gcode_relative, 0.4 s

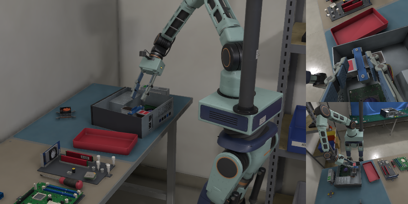R 483 46 157, -7 71 -70, 100 9 0, 42. Base. Camera -775 1574 945, 56 -73 -38, -79 -61 0

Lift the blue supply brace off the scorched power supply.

G91 G1 X-1.4 Y12.8 Z-19.5 A-0.3 B0.4 C0.4 S42.4
